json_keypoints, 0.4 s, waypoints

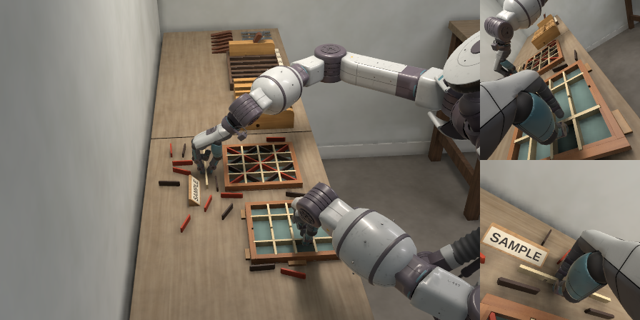R 924 -213 22, 9 0 -100, 99 -13 9, 0, tips 21 45 153, 25 67 155, 9 55 87. L 653 161 36, 3 -7 -100, -14 99 -8, 2, tips 21 -42 153, 24 -74 154, 9 -55 84. Base. Camera 898 1373 1109, -5 -83 -55, -100 7 -2
{"right": {"points": [913.5, -213.9, 141.3, 914.1, -212.1, 20.9, 933.9, -214.7, 22.6], "thumb": [21.1, 45.2, 153.0], "index": [24.7, 67.1, 155.3], "middle": [9.0, 54.5, 87.4]}, "left": {"points": [649.0, 170.1, 155.9, 651.6, 172.3, 35.5, 654.8, 150.2, 37.2], "thumb": [21.2, -41.7, 153.2], "index": [24.2, -74.2, 154.3], "middle": [8.7, -54.8, 83.6]}, "base": [0.0, 0.0, 0.000]}

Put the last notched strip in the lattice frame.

{"right": {"points": [913.3, -213.1, 157.3, 914.0, -211.3, 36.9, 933.8, -213.9, 38.7], "thumb": [22.3, 49.4, 152.0], "index": [25.7, 62.3, 153.4], "middle": [9.0, 54.5, 83.4]}, "left": {"points": [687.9, 164.3, 201.9, 689.0, 167.7, 81.4, 695.4, 144.7, 83.1], "thumb": [21.0, -39.7, 152.8], "index": [24.2, -75.1, 154.3], "middle": [8.7, -53.1, 90.3]}, "base": [-0.1, 0.0, 0.000]}
